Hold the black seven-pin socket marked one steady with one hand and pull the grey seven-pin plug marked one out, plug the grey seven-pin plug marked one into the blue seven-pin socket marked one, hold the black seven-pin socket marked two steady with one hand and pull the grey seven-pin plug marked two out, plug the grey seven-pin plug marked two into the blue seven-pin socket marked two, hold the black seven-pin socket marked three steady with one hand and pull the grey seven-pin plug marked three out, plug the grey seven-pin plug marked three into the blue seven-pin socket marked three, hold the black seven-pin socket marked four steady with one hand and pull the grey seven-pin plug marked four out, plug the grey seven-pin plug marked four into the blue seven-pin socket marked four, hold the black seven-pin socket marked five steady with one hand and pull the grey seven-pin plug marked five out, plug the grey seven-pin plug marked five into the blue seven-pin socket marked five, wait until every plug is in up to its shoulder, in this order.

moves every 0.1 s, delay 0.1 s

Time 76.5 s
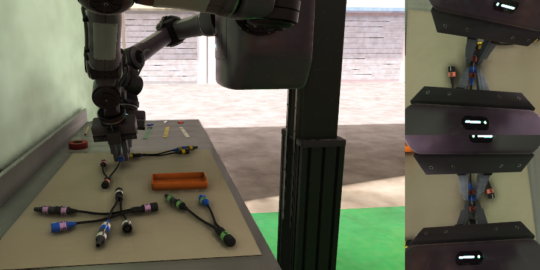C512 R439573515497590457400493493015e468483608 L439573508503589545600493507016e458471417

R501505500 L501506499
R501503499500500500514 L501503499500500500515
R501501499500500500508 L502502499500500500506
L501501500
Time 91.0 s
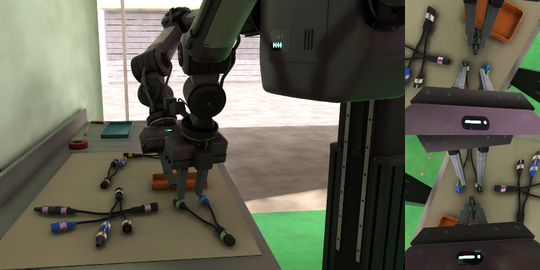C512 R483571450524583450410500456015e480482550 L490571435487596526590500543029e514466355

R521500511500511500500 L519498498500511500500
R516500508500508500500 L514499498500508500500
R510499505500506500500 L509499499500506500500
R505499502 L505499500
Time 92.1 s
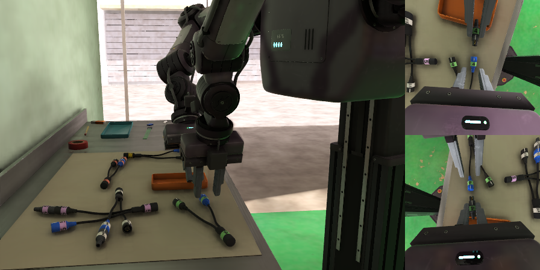C512 R492571455515583447404500472015e492479558 L498571434492596528596500528029e516464353

R503501496500500501500 L500501509
R503501495 L499504512500499500500
R503500495499500501500 L499507512
R503500496 L499510508
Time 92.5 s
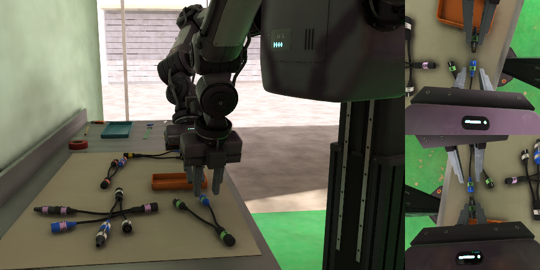C512 R492571454515583447404499472015e490479557 L497571437492596528596500528029e513466356

R503500496 L500512503
R503500495500499501500 L501510501
L502506500
hold
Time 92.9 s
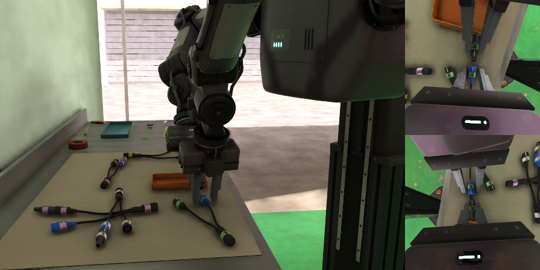C512 R493571452514583446404498472015e488480557 L497577440492596528596500528029e511469359

hold
L501500500500500500471
hold
hold
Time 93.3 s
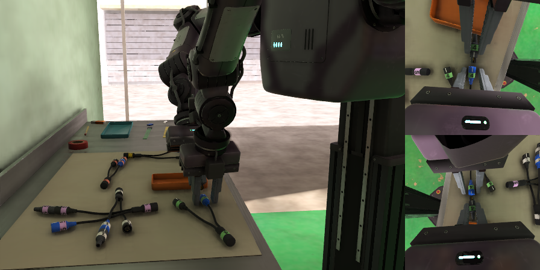C512 R493571452514583446404498471015e488480556 L497577440492596528596500528029e511470359

L501499499
hold
hold
R502500499
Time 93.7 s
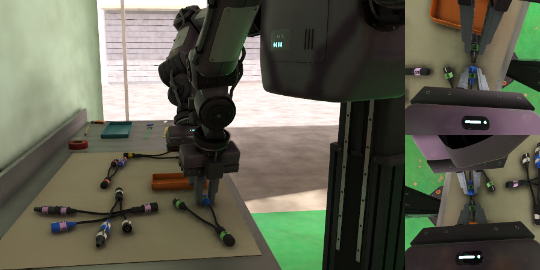C512 R493571452514583446404498471015e488480556 L497577440492596528596500528016e511470359

R502502498
R502504498 L501498500500500499500
R501505498 L501497500
R502505497 L501497499501500499500
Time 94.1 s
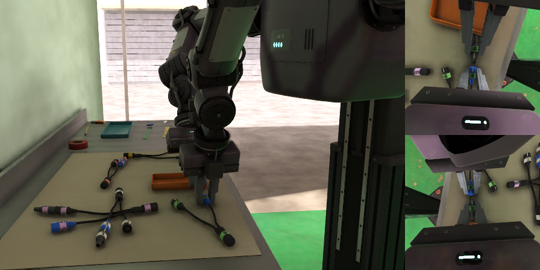C512 R493573451514583446404498471015e487481556 L497577440493596528596499528016e511470359

R502505497
R502504498
R501502498
R501501499
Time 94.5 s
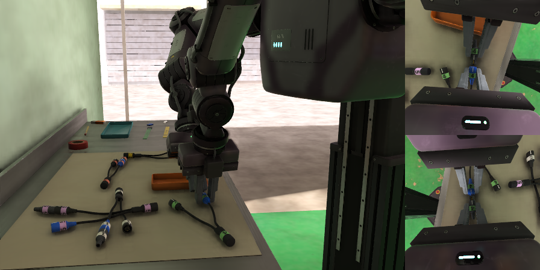C512 R493575450514583446404498471015e485482554 L497576440494596529596498528016e512470358

hold
L501499500
hold
hold
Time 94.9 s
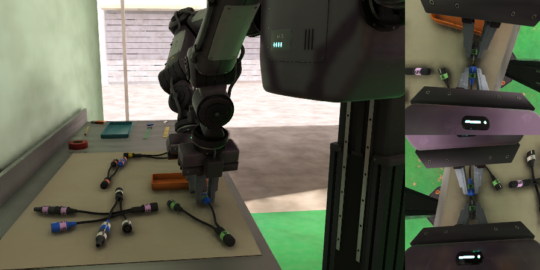C512 R493575450514583446404498471015e485482554 L497576440494596529596498528016e512470358

hold
hold
hold
hold
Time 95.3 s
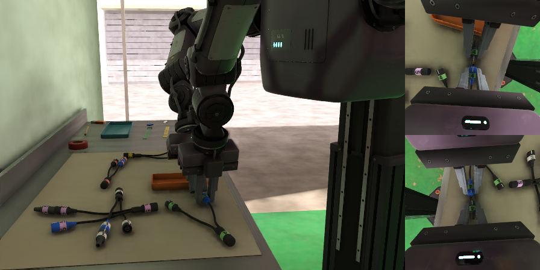C512 R493575450514583446404498471015e485482554 L497576440494596529596498528016e512470358

hold
hold
R502499499501501500500
R502498498501501499500
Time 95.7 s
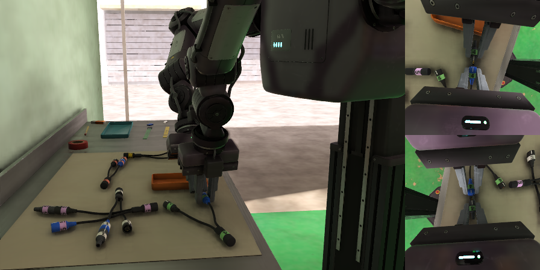C512 R493575450514583446404498471015e485482554 L497576440494596529596498528016e512470358

R502499497501500499500
hold
R502499497
R502499495
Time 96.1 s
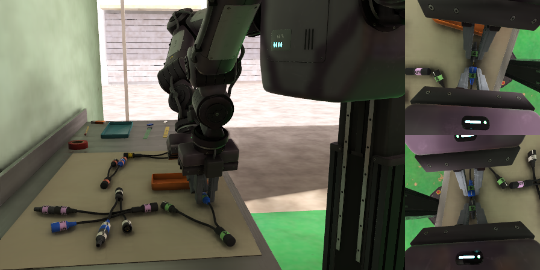C512 R494575449515583447404499472015e484483553 L497576440493596529596498528016e512470358

R503500494499500500500
R503500495
R503499496499500500500
R502499497
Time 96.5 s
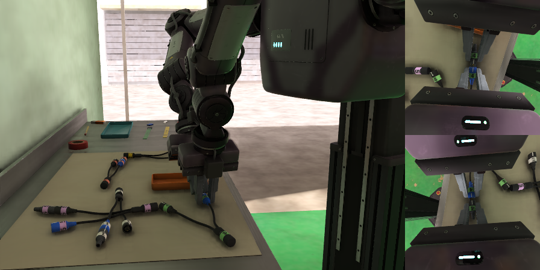C512 R494575448515583447404499472015e482483552 L497577440494596528596498529016e512470358

hold
L501499502501500500500
hold
hold
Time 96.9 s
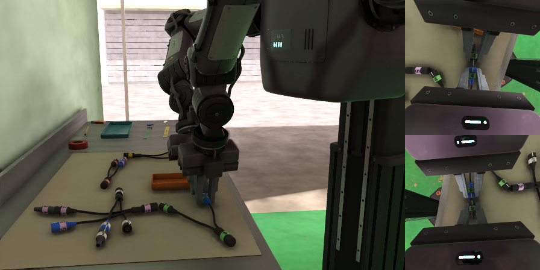C512 R494575448515583446404499472015e482483552 L497577440494596528596498529016e512470358

R503499495498500500500e496499497
R504500492497500499500
R504499489496500499500
R505499488496500499500
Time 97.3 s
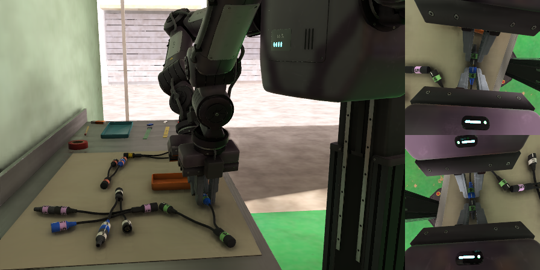C512 R494576447515582445404499472015e481483551 L497577439494596527596498529016e512469358

R505499487496500499500
R506498486
R506498486496499499500
R505498488
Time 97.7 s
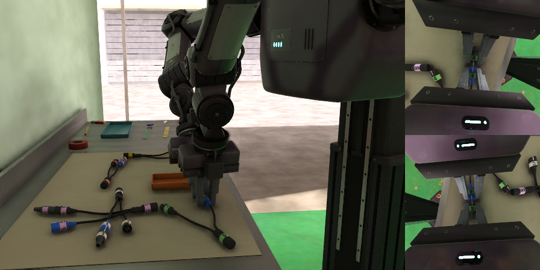C512 R495576444515581444404499473015e480484550 L497577438495596526596498529016e512469358

R505498489496500499500
R504498490
R503497495498500500500
R502496500500500501500
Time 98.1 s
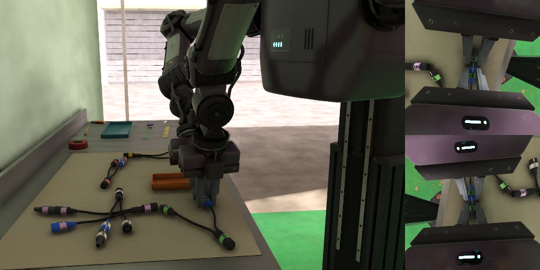C512 R495576444516581443404499473015e479484550 L497577437495597525596498528016e512469358

R501497503502500501500
R500497506503499501500
R499498505503500501500
R500499503
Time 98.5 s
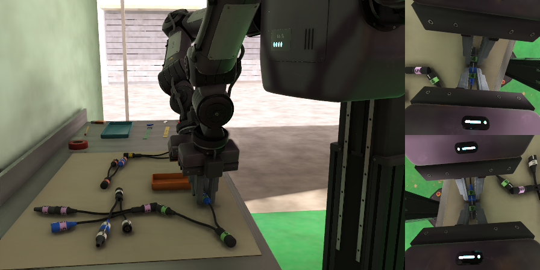C512 R495575446515583447404499472015e480483551 L497576440494596528596498528016e512469358

R500500502
hold
hold
R501501500500500500500 L502501498
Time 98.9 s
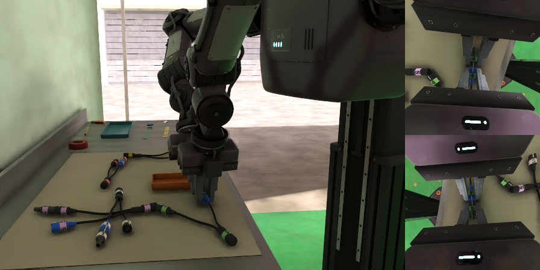C512 R494575447514584447404499472015e481483551 L497576441494595529596498529016e512470358

R501502498499500500514 L502502498500500500515
R501502498499500500508 L502501498500500500506
hold
hold
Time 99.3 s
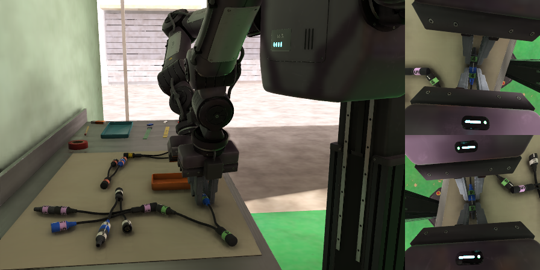C512 R495576446515583447404499472015e480484551 L497577440494595529596498529016e512470358

L501499500
hold
R502498500
R502495500 L501495500
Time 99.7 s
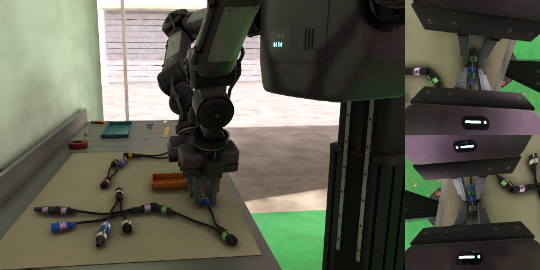C512 R494576446515583447404499472023e480484551 L497577440494595529596498529022e512470358

R501491500 L501490500
R501487500 L501486500499500501500
R500485500500500499506 L501484500499499502507
R495488500501502496500 L498488497501493500500
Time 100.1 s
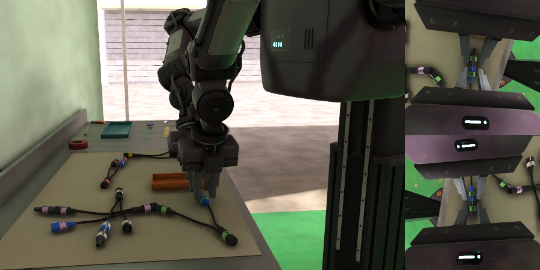C512 R495572447515583447404499472023e482482552 L497573440493596529596498529022e512468358

R490493501504505494500 L494493494503485498500
R484495501506508492500 L491494491504478496500
R482494502507510491500 L489493489505473495500
R480493503507510491500 L488493489506471494500e510505483
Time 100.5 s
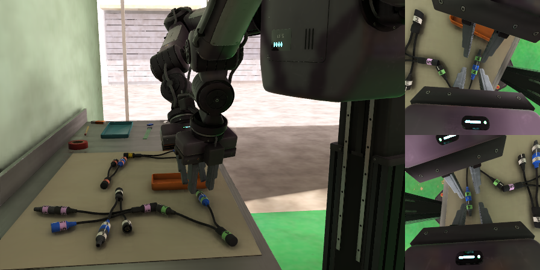C512 R491569447518584449403507477029e481481551 L495570439490595529590496543029e515468353

R480493502507510491500 L489493490506471494500
R480494502508511491500 L490493491506472495500
R479494501508511492500 L490494491506472495500
R479494500508511493500 L489494491507472494500
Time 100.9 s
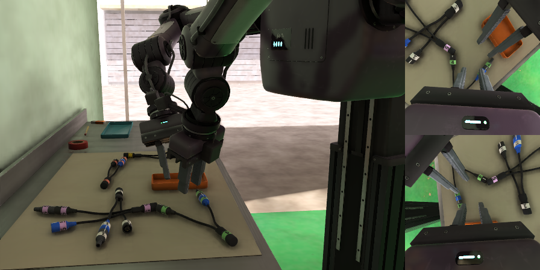C512 R480566448523587456403524498029e477480548 L488566434484593533557482580029e519470346

R479495500508511493500e484495486 L489494491507472494500
R479495499508511494500 L490495492507472495500
R478495499509511494500 L491495493508472495500
R479496499509511494500 L491495493508472495500e507506492
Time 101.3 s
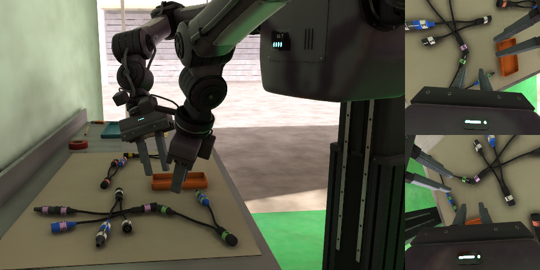C512 R470564448525589463407533518029e471479543 L483564430477591534517469594029e524474341

R479496498508512495500 L490496494509472495500
R479497497508512496500 L489496496509472495500
R479497496509511496500 L489497496509472494500
R479498496509512497500 L489497496509473495500
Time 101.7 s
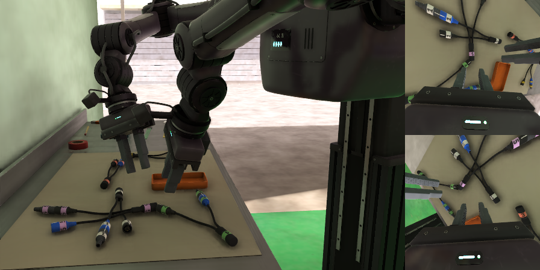C512 R460562447527592470415537538029e466478536 L478562427469589535474457586029e527478337

R480499495508512497500 L489498496510473495500
R480499494508512497500 L489498497511473495500
R480499494508512498500 L489499498511473495500e502510500
R481499494508513498500 L488500499511473496500e500509502
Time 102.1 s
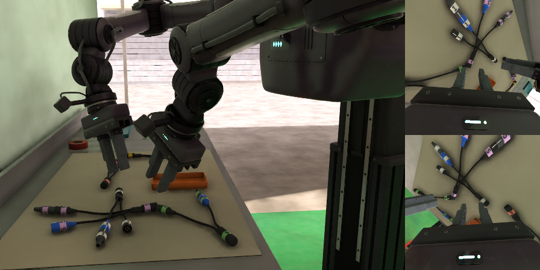C512 R450562445527594477426535558029e460477527 L473562426462586534438449560029e529484336

R481500493508513499500 L487499500511473496500
R482501492507512500500e489496476 L486500500511473496500
R482502492507513500500e491491475 L486501499512473496500
R483503492507513500500e492491473 L486502500513473496500e500518503
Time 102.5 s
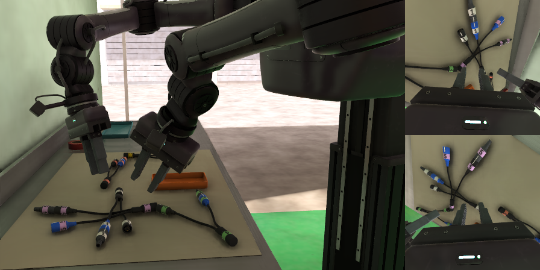C512 R441562442525595483440529575029e456476518 L466562425454584530417448520029e529488337

R484503492507513500500e494494473 L485503500513473497500
R484502491507513500500e494494473 L484502500513474497500
R484502491507513501500e494495474 L483502501513474497500
R485504491506514502500e496500475 L483504501514474498500
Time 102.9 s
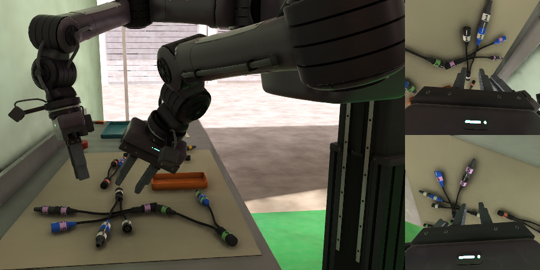C512 R433564438523597489457520588029e453472507 L459563425447581527416453474029e528496339

R486504491506514502500 L483504501514474498500
R487505492506513502500 L482504500514474498500
R487506491505513502500 L481505501515474499500
R487506491505514503500 L481505501515475500500
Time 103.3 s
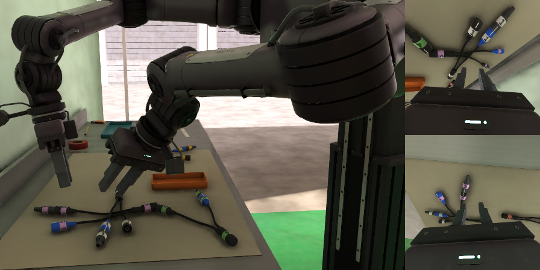C512 R426566434519598494476510597029e452473497 L450565426440577521433466434029e528504343

R488505491505514503500 L480505500515475500500e499517513
R489505492504513503500 L481504500515476500500e498515513
R490505493503512503500 L482505500514478501500e499515513
R493504494502510502500 L485504499512481501500e500513512
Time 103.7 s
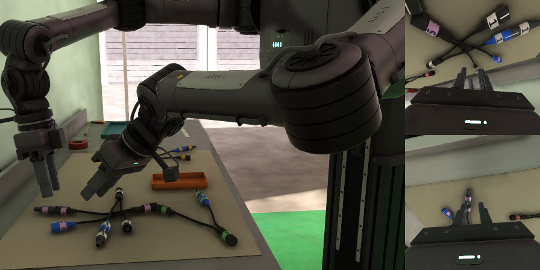C512 R420569430514599498497503600029e452475489 L441568426434574514464485408029e528512349

R495503496502508502500 L489502499509485501500
R497502497501506502500 L493501500506490501500
R498500498501503501500 L496501500504495501500
L499499500502498501500
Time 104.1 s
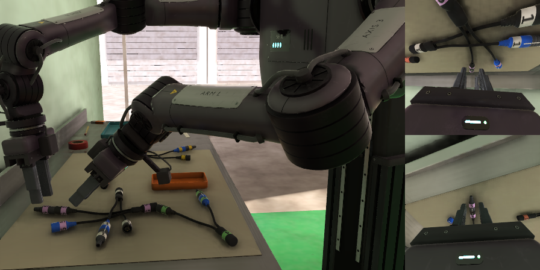C512 R417571428511599499510500599029e452477485 L435570426431572508487499401029e528517353

hold
R502499500500501501500
hold
L501499500
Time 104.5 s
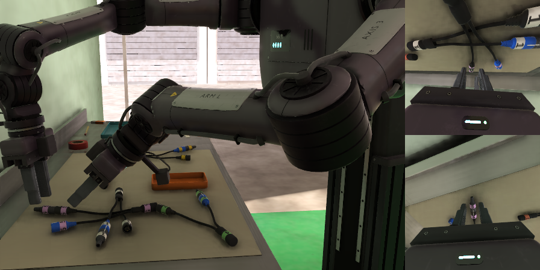C512 R417571428511599499511499599029e452477484 L435570426430571508489500401029e528517353

hold
hold
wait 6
R505500500500499500500 L495499501
R508501500 L489500502
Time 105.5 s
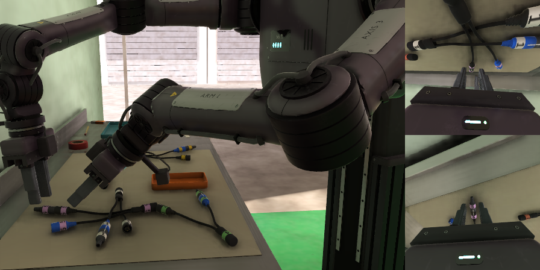C512 R417571428510599499512500599029e452477485 L435570426430571508489500401029e528517353

R509503499 L486503502
R509506499 L485506502
R508509500 L490509501
R505511500 L496511500
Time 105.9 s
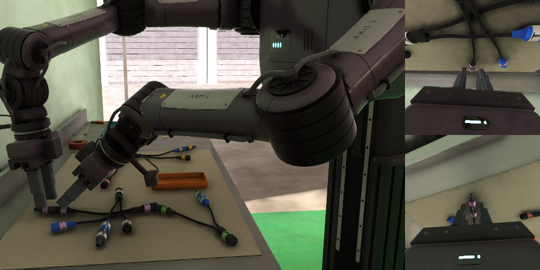C512 R420573428510599499511500599029e452478486 L428572427430571508489500401029e525517357

R503509500 L500509499
R502506500 L502506499
R501503500
hold
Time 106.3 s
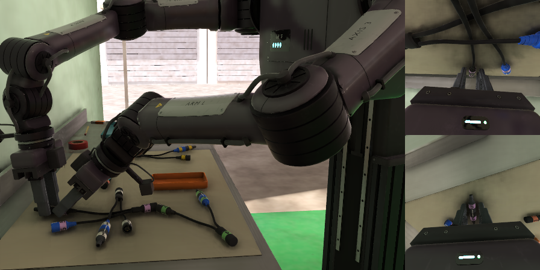C512 R421577428511599499511500599029e452480486 L427576427430571508489500401029e525517359

L501499500
R502499500499500500471 L501499500500500500471
hold
hold
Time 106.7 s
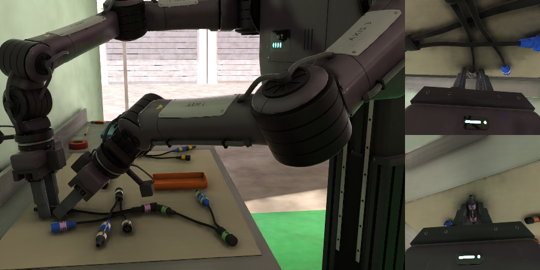C512 R421577428511599499511500599029e452481486 L427576427430571508489500401029e525517359

hold
hold
hold
hold
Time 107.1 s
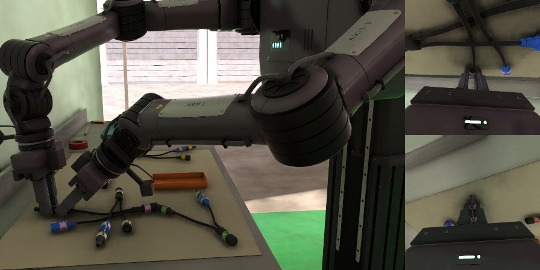C512 R421577428511599498511501599015e452481486 L427576427430571508489500401016e525517359

R498498501501500501500
R495498501501500503500 L501498499
R491498502501500504500 L502498499
R489499503501500504500
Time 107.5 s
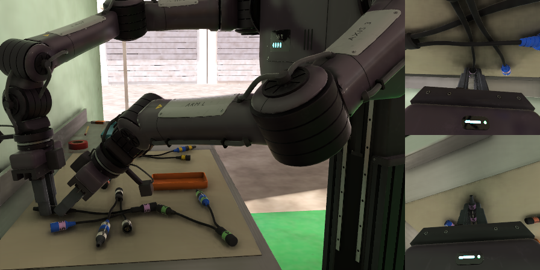C512 R420577428510599499511500599015e452480486 L427576427430571508489500401016e525517359

R488499503 L505498500
R489499503500501502500
R491500503500501501500 L507500500
R500501500500500498500
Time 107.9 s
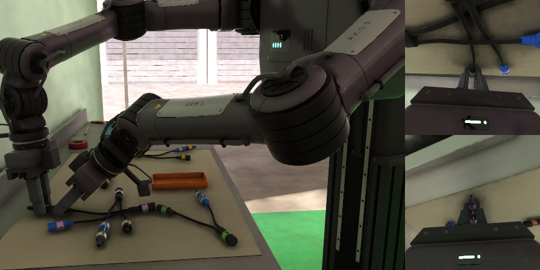C512 R416577428508600499511500599015e452480485 L426576427430571508489500401016e524517359

R502500499500500498500 L502500500
hold
L501500500
hold
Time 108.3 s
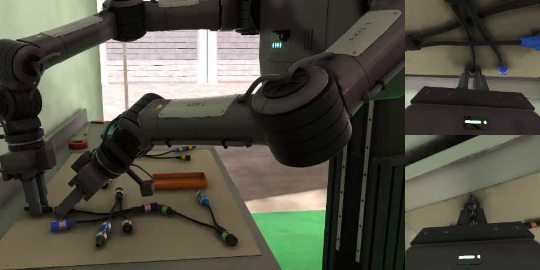C512 R416578428510599499511500599015e452481483 L427576427430571508489500401016e525517359

L501499500500500500515
L501499500500500500513
hold
hold
hold
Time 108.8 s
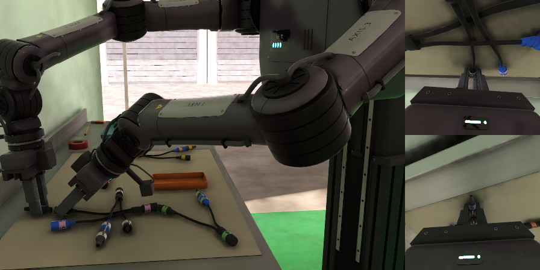C512 R416578428510599499511500599015e452481483 L427576427430571508489500401016e525517359

hold
R502498500
R502493500 L501495499e497496500
R502489500 L502490499
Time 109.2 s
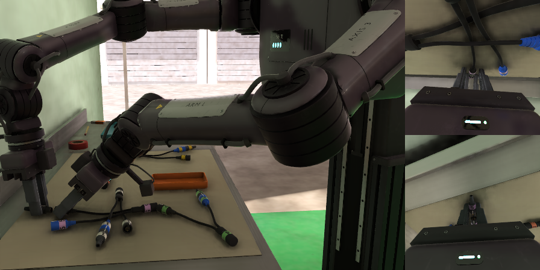C512 R416577428510599499511500599015e452481483 L427576427430571508489500401029e525517359

R502487499500499499500e501492494 L502486498500499500500
R502488497500498499500 L504487497500498500500
R503491490500494500500 L508490492500495500500
R504496483500491501500 L512496487500491500500
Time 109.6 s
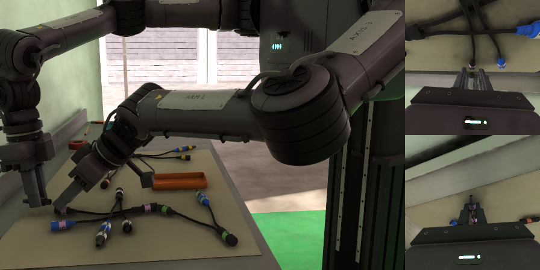C512 R416573428511599499510500600015e452478483 L427572427430571507490500401029e524517358

R505499478500489501500 L514498484500488500500e507503497
R505500476500487500500 L516498483500487500500
R505499478500488500500 L516498484500488500500
R505499481500490501500 L513499487500490500500
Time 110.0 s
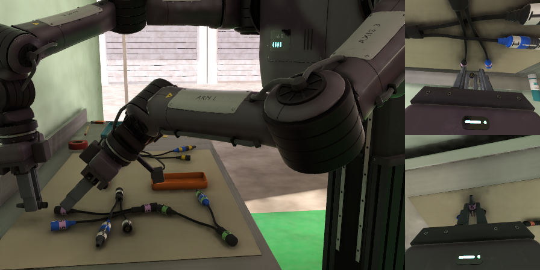C512 R417572419511599500492500600015e454477472 L433570420430571495507500400029e528519356

R503499487500493501500 L509498491499492500500
R502499493500496500500 L506499494499495500500
R502499497500498500500
L502499499
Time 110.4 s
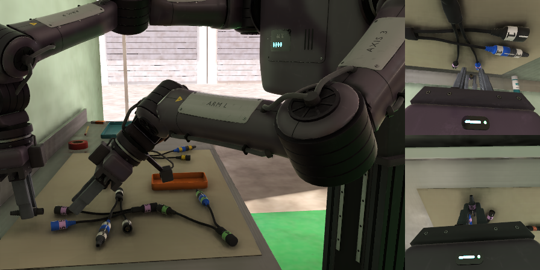C512 R418572412510599502481500598015e457478465 L437570416431571487519500402029e531522355

hold
L501499500
hold
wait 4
R502499502
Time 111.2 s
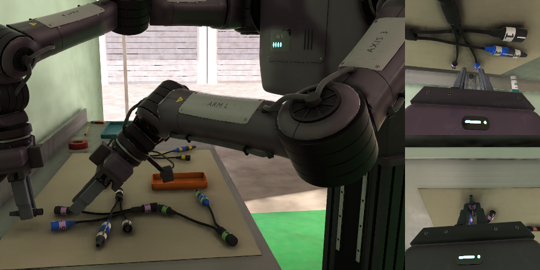C512 R418572412510599502481500598015e457478464 L437570416431571486519500402029e531522355

hold
hold
hold
R504499499500497500500 L499500497500494501500
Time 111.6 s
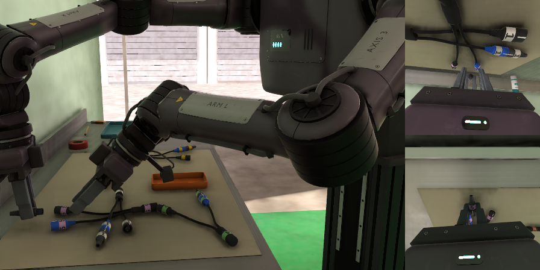C512 R418572412510599502481500598015e457478465 L437570416431571486519500402029e531522355

R506499496500495500500 L496500493500488501500
R506499495500494500500 L494500492500488500500
R505499495500494500500 L493501493501490500500
R505500495500494500500 L493504493500492500500
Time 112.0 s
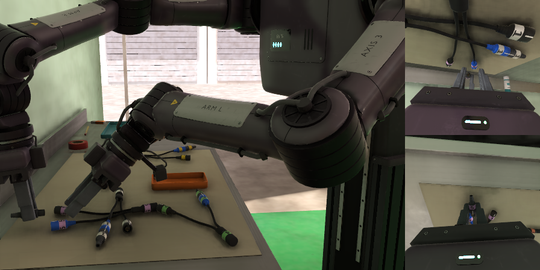C512 R419572410510599503473500596015e458478463 L435570413434571476533500406029e530523359

R506500495500494500500 L492505493500495501500
R506500496500494500500 L494508496500497501500
R505499496500494500500 L497511498500499500500
R504499496500495500500 L500510500
